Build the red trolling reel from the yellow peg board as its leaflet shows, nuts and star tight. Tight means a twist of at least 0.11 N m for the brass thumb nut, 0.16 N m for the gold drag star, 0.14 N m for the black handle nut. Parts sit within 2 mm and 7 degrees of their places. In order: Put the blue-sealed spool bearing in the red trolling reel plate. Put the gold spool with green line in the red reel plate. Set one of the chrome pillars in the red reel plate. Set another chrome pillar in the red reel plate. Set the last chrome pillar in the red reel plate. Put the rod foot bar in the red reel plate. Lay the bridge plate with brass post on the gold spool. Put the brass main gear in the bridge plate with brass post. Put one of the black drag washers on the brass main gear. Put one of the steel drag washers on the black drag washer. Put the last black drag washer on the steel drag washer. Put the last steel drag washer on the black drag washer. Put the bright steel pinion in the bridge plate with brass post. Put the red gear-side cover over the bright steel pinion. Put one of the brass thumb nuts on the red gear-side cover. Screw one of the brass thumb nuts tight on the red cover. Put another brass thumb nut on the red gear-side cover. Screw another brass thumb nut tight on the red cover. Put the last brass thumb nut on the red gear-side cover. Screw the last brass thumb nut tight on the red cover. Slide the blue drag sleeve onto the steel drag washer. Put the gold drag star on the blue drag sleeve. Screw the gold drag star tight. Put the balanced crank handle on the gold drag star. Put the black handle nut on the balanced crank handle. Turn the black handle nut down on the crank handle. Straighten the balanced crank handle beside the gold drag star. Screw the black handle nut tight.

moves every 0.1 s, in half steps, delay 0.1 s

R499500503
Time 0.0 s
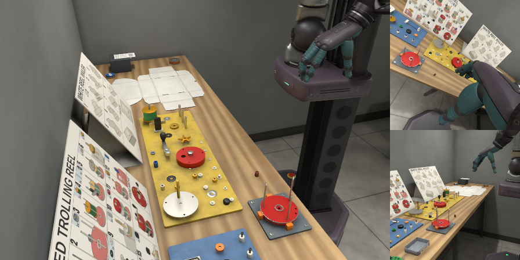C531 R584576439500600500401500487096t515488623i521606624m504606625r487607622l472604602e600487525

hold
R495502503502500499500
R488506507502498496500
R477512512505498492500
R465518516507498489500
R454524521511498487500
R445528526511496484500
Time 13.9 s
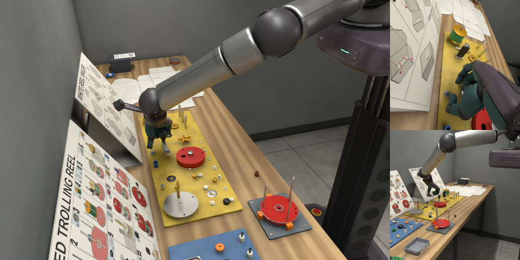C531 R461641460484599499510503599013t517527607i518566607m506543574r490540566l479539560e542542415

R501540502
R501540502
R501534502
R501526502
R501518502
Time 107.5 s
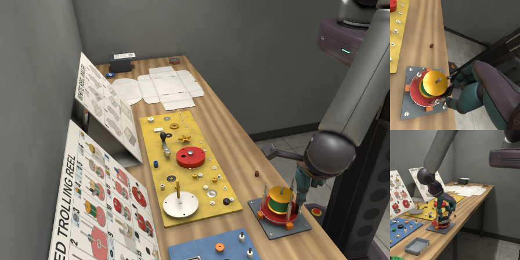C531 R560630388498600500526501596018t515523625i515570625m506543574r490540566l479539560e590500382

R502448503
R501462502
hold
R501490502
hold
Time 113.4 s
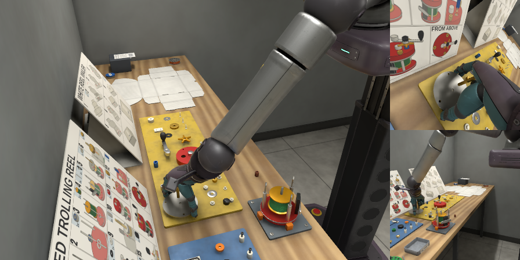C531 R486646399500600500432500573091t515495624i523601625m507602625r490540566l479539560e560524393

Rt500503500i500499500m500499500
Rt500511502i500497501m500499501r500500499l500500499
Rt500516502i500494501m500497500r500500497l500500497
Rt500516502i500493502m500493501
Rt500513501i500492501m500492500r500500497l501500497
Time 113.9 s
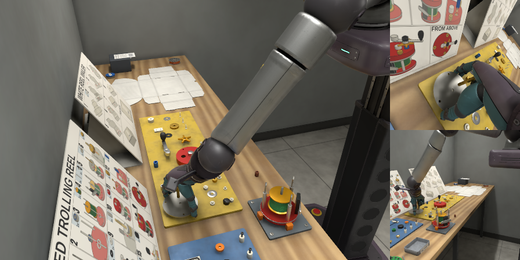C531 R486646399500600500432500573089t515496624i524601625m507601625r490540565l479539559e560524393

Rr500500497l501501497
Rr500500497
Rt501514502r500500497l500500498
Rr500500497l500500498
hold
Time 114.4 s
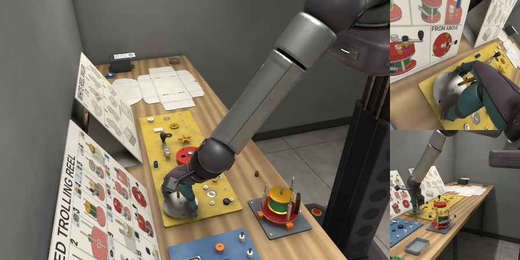C531 R486646399500600500432500573089t515496624i524599625m507600625r491540560l479540554e560524393

R501494502i499494502r499501498l500501498
R501484502
R504470502
R505456501i499493501r500501499l500501499
R518442499e511442496
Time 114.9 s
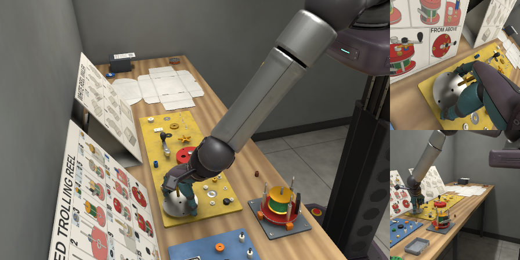C531 R486644399500600500432500573089t515496625i524600626m506600625r490541557l479541552e560523393

R538428498
R564424494t500514501r500502499
R593430491
R610442490
R621450488
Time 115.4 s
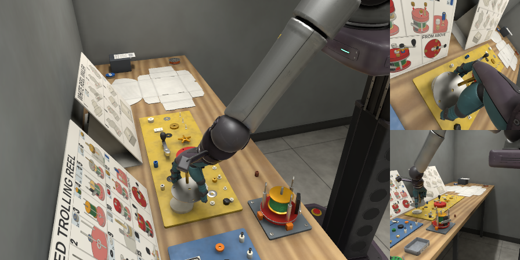C531 R495631398500600500432500573089t515496624i524600625m506600625r490543556l478542551e567508390

R624454489
R626454488
R624454489
R624454489
R624456489e589444500
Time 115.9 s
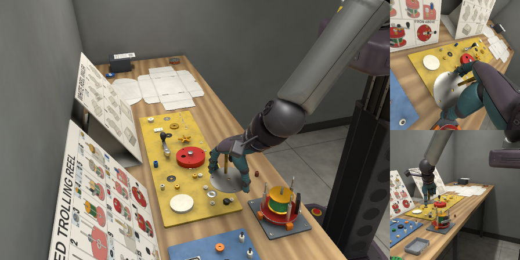C531 R520622395500600499432500573089t515496624i524600625m506600625r490543556l478542551e587495385

R626456488
R618472490
R602498491
R574524495
R543538498
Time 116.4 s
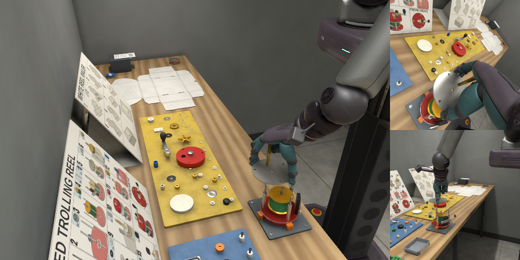C531 R544615392500600499432500573089t515496624i524600625m506600625r490543556l478542551e606485385

R517536501
hold
hold
R501502502
hold
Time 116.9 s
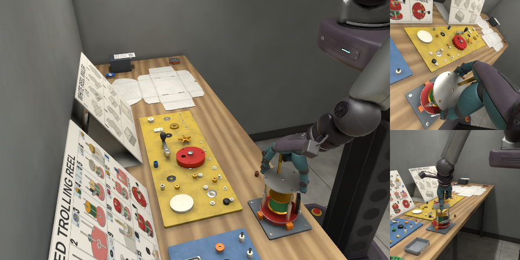C531 R549621392500600500432500573089t515496624i524600625m506600625r490543556l478542551e609490382

hold
R502498499500498500500
R502498499501496502500t499514502m501494501
hold
hold
R501500502
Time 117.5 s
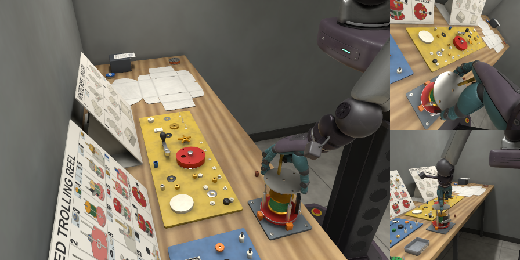C531 R550621391499600500431499572089t514496625i524600625m507600626r490543556l478542551e610491382

hold
hold
R501498502
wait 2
R501500502
R501504502501502497500t502514501m500493500
R501506502
R499506503501502497500
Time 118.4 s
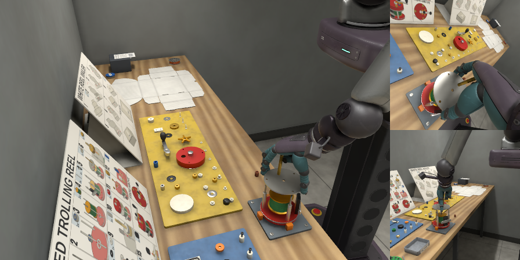C531 R550622391500600500431499572089t514496625i524600625m507600626r490543556l478542551e610491382

R499506503
hold
R501504502
R501504502
R501504502
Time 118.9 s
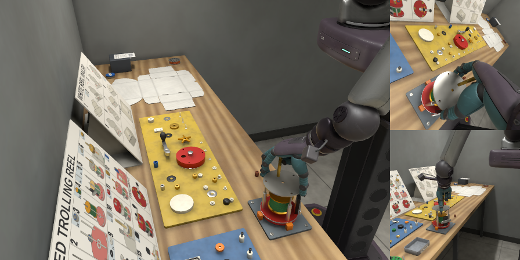C531 R549623391501600501431500573089t515496624i524600625m507600626r490543556l478542551e608492382

R501504502
hold
hold
hold
hold
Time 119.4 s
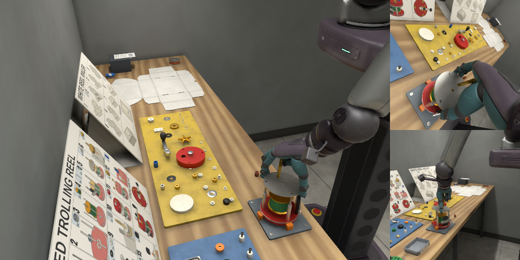C531 R550624391501600501431500573089t515496624i524600625m507600626r490543556l478542551e608493381

R501510502
R501522502
R501534502
R501536502
R502532503
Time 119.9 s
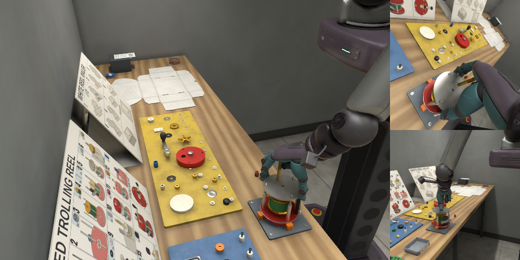C531 R550627391501600501431500573089t515496624i524600625m507600626r490543556l478542551e608496380

R502522503
hold
hold
R499500503
hold
Rt499514502i499492502
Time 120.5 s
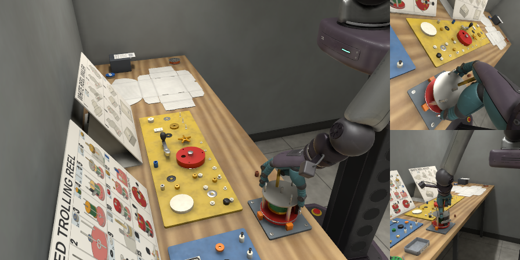C531 R550631391501600501431500573089t515496624i524600625m507600625r490543556l478542551e608500379

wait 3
Rt500507501i499496501m500497500
Rt501500500i500500499m500500501
Rt500498500i500502500m500502500
Rt500496500i500504500m500504500
Rt500493498i500504499m500506499r500499502l500499501
Rt501495499r500497503l500500503
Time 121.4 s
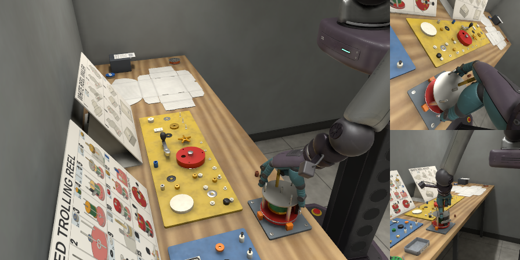C531 R549632391501600501431500573095t514493624i524603625m507602626r490543556l478542551e607500379

Ri500503499r500498506l500499504
Rr500499504l501497504
Rl501498504
Rr500500502l501499504
Rr500500502
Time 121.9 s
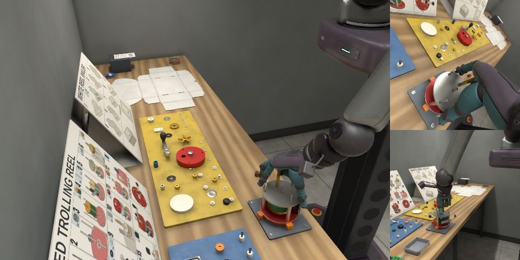C531 R549632391501600501431500573096t515488623i524605625m507607625r490540562l479539556e607500379

Rr500500502
Rr500500502l500500501
Rr500500502
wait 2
R501484502
R501468502
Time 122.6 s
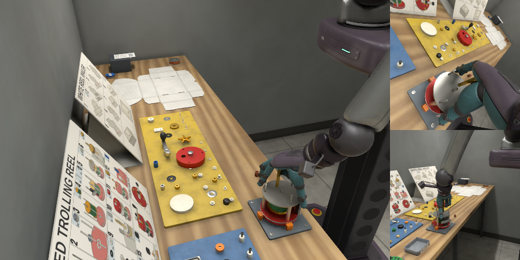C531 R549632391501600501431500573096t515488623i524605625m507607625r490540565l479539560e607500379

R501444502
R501428502
R501420502e501426529
R501422502
R502436503
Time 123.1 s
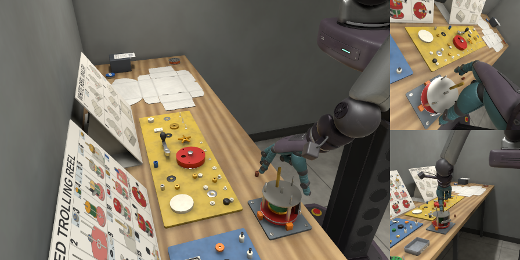C531 R549619391501600501431500573096t515488623i524605625m507607625r490540565l479539560e608490382

R501452502
R502472503
hold
hold
R501498502
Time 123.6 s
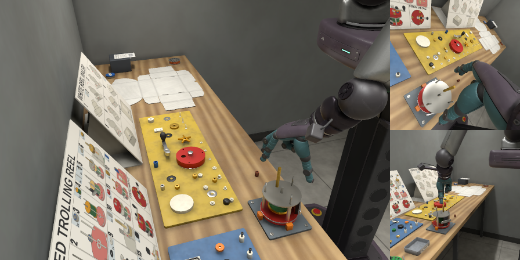C531 R550612391501600501431500573096t515488623i524605625m507607625r490540565l479539560e609482387

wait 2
Rm499499500
Ri498501500m499485500
Ri495501499m498453486
Ri493500499m499445465
Ri494500499m501459454
Rm501483465
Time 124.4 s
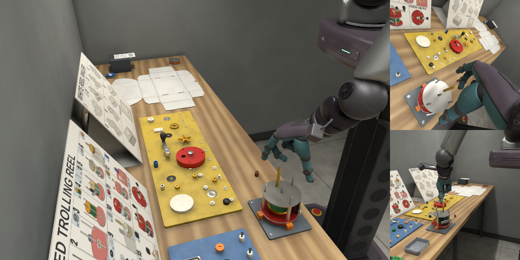C531 R550612391501600501431500573076t515488623i518605624m505553600r490540565l479539560e609482387

hold
hold
hold
R497480507t500504501i500493502
R490466518t500512501i500481496
R472468547t500514501
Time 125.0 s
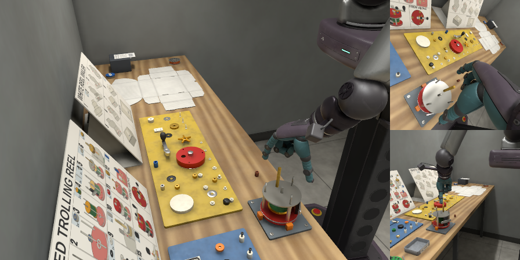C531 R549611391501600501431500573070t515489623i515604624m506544575r490540565l479539560e609481387

R453486577t500512498i500485487
R437506601t500510492i501490486
R430518612t500512485i500496493
R425524617500502500500t500510485i500497496
R426526619t500504491
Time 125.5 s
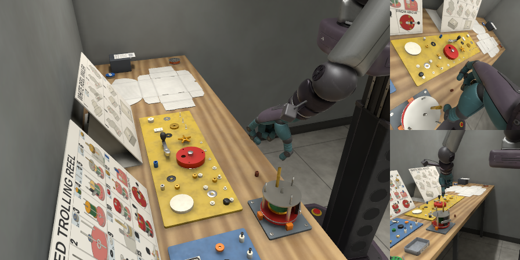C531 R540609406501600501431500573036t516510617i516578609m506544575r490540565l479539560e602479388

R425526620t499501500i500498499m500500499
R426526619t500507500i501493497m500500497r500500499l500500498
R428526620t500503499i500499500m500500499r500500501l500500499
R428526620t501508496i501495498m500500498r500500498l500500498
R428526620t500498498i499504501m500500501r500500501l500500501
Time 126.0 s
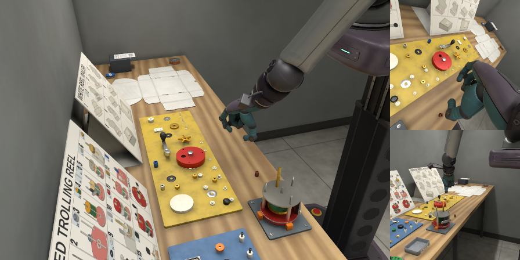C531 R524615430501600501432500573025t516519609i517573607m506544573r490540565l479539558e585488388

R426526619t500497499
R426526619499500503500
R426524619i500501500
R426524619499502503500
R426526619e402546566
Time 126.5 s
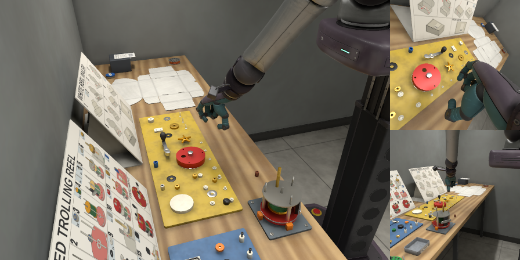C531 R509620454501600500432500573028t516517607i516577608m506544574r490540566l478539559e564499394

R426526619e404544576
R426526619e409542585
R428526618e414536594
R428526618e418532605
R426526619e425528612
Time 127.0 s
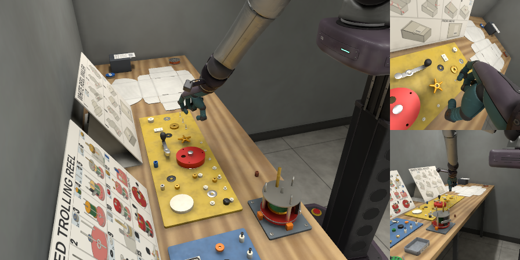C531 R493626478501600500432500574028t516517607i516577608m506544574r490540566l478539559e544508411

R429528615e432528620
R438540602498502501500e442540614
R450552584e455552597
R467558555e473556560
R484552528e487554529
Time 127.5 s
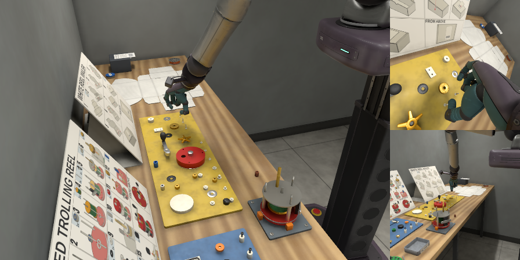C531 R479633500501600500433501574028t516517607i516577608m506544574r490540566l478539559e530514434

R496534509e495542508
Re501520497
hold
hold
hold
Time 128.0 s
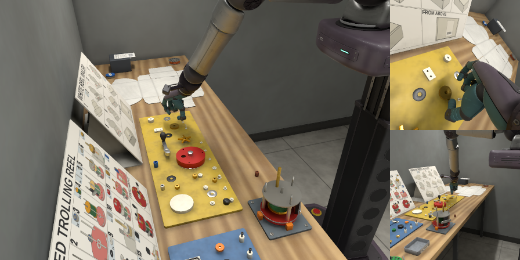C531 R477641503501600500433501574028t516517607i516577608m506544574r490540566l478539559e529521438

hold
R501512502
R501526502
R501538502
R503542501
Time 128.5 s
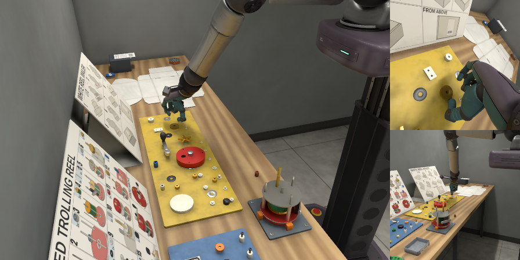C531 R476643503500600500433501574028t516517607i516577608m506544574r490540566l478539559e529523438

R502538499
R503534501
R500524500
R503518501
R501510502
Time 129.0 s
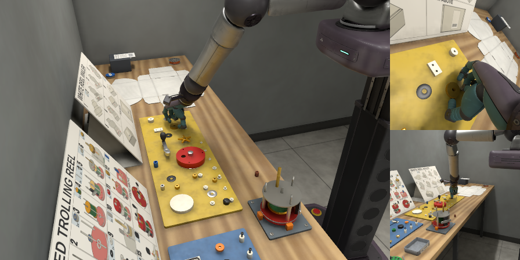C531 R476650503500600500433501574028t516517607i516577608m506544574r490540566l478539559e529530438

hold
hold
hold
Rt501505500i501495500
hold
Ri501495500
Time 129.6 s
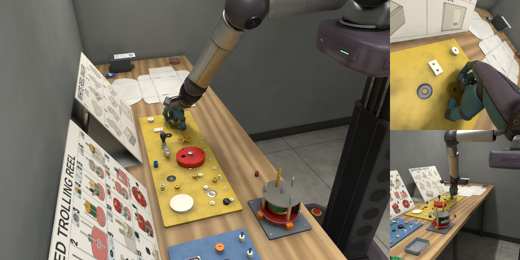C531 R476651503500600500433500574025t516519607i517574608m506544574r490540566l478539559e529532438

Rt500502500i500495500
Rt500502500i500495500
Ri500495500
Rt500498499i500499499
Rt500501499i500497498m500500499r500500498l501500499
Rt500504498i501495497m500500497r500500497l501500497
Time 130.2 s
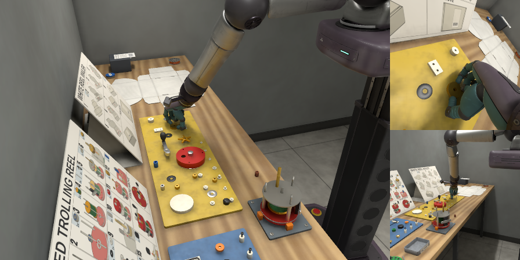C531 R476651503500600500433500574020t516521607i517568608m506544574r490540566l478539559e529532438

Rt500505499
Rt501506499i501494499m500500497r500500497l501500497
Rm501500497r500500497
Ri501493498m501500497l501501498
Rt500505498m500500497r500500497l500500498
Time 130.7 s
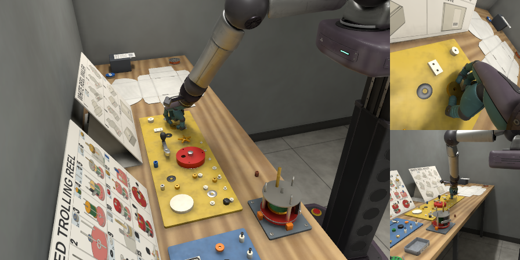C531 R476651503500600500433501574018t517523607i517568608m506544570r491540562l479539556e529532438

Rm500500497l500500498
hold
Rm500500497r499501498l500501498
hold
hold
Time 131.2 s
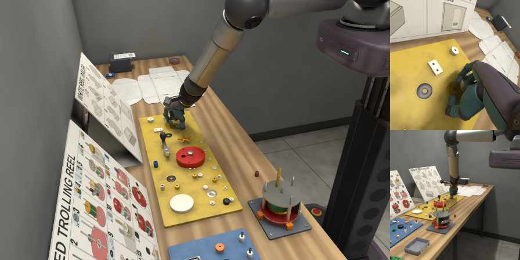C531 R476651503500600500433501574018t517524607i517568608m506544565r490541558l479540552e529532438

R502500499m500501499r500501498l500501499
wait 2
R502494499r500502499l500501500
R502484499
R503466498
R509450492501498502500
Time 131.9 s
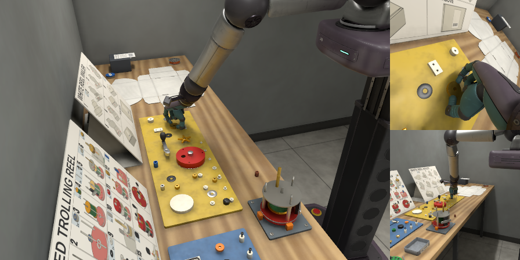C531 R476650503500600500433501574018t517524607i517568608m506545563r490543556l478542551e529531438

R524434469501496502500
R541428443500494500500
R558436414500492500500e549460391
R571452397500492500500e567480374
R579466387500490500500
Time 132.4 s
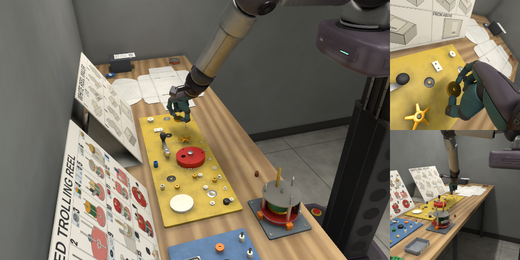C531 R483638493500600500430500572018t517524607i517568608m506545563r490543556l478542551e533522426

R580468384500490500500
R583472385500488500500
R583470385500490500500
R583472385499490498500e607470406
R582470383499490498500e611464417
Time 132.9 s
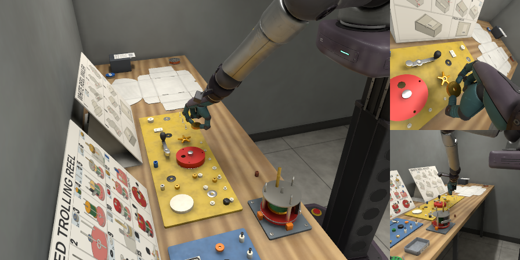C531 R500631469499600500425499567018t517524607i517568608m506545563r490543556l478542551e552519400

R582472383499488498500e616462426
R582472383500488500500
R582472383500488500500
R581470386500490500500
R581470386499490498500
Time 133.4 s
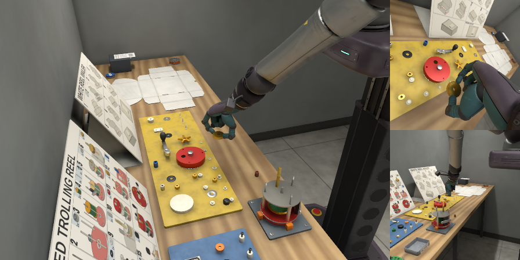C531 R516626444499600500420499560018t517524607i517568608m506545563r490543556l478542551e577512384

R581470386499490498500
R582472383499490498500
R582472383500488500500
R582470383500488500500
R581470386500488500500
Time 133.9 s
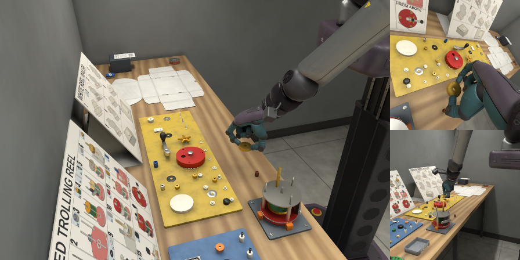C531 R533620420500600500416500554018t517524607i517568608m506545563r490543556l478542551e601499380

R577472391500490500500e581444519
R570478400500492500500e565454519
R553492424500494500500e547476512
R534508452
R517514478499498498500
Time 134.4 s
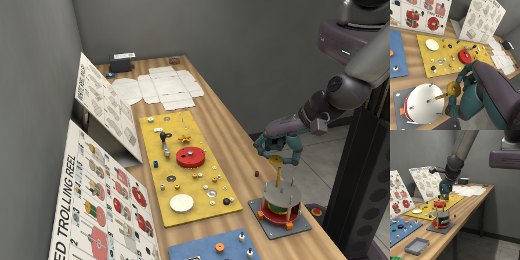C531 R547616400499600501413499549018t517524607i517568608m506545563r490543556l478542551e618489383

hold
hold
hold
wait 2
R500498504
R500496504
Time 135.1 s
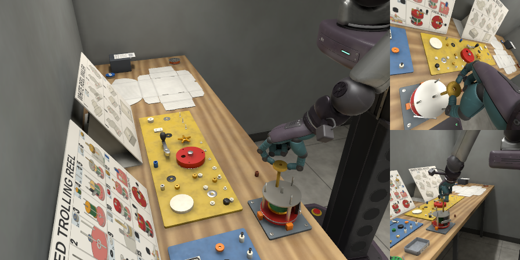C531 R548617398500600500412500548018t517524607i517568608m506545563r490543556l478542551e620490383

hold
hold
R502498503
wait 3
Rt499504498
R499498503
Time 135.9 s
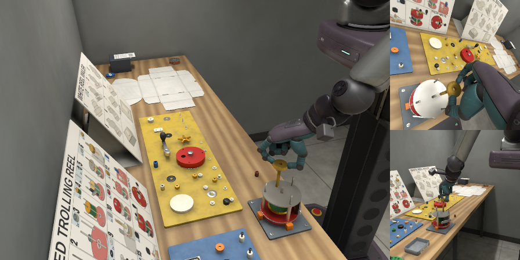C531 R548617398500600500412500548018t517524607i517568608m506545563r490543556l478542551e620490383

hold
hold
R499502503
R501504502
R501506502
R501504502
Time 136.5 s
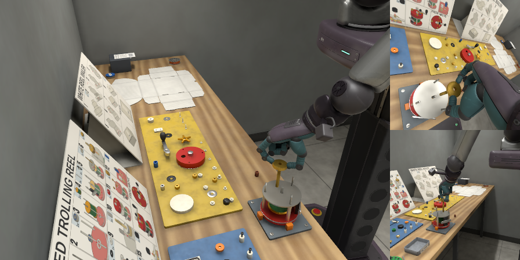C531 R548617398500600500412500548018t517524607i517568608m506545563r490543556l478542551e619491383

R499504503
R499504503
R501504502
R501504502
hold
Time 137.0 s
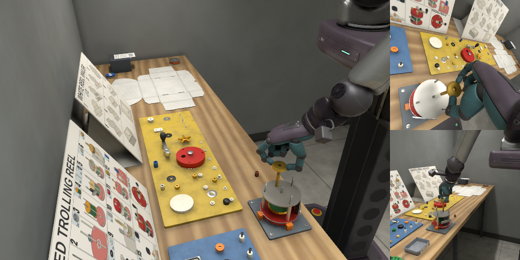C531 R548619398500600500412500548018t517524607i517568608m506545563r490543556l478542551e619492382

hold
hold
R501514502
R501530502
R501544502
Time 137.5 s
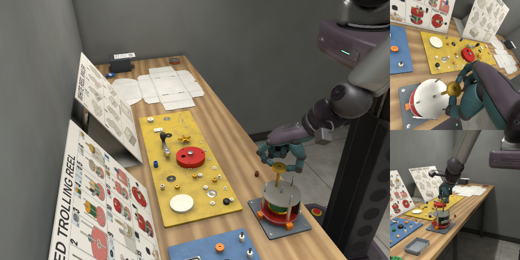C531 R548620398500600500412500548018t517524607i517568608m506545563r490543556l478542551e619493382

R502550503
R502552503
R501550502
R501540502
R501528502
